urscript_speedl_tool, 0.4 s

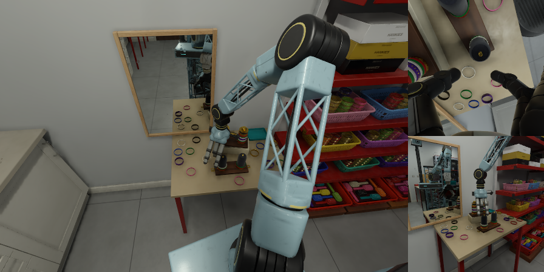R 88 786 675, 0 100 -1, -42 -1 -91, 57, tips 0 -41 168, 30 124 157, 0 39 170, -30 124 157. Base. Camera 955, 0 71 71, 100 0 0

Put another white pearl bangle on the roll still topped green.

speedl(in_tool([-0.142, -0.046, 0.153, 0.00, -0.01, -0.26]), a=5)
rq_move(161)
set_thumb([0.000, -0.002, -0.003])
set_index([0.000, 0.000, -0.001])
set_middle([0.000, -0.001, -0.004])
set_ring([0.000, 0.001, -0.002])
set_base([0.000, 0.000, 0.000])
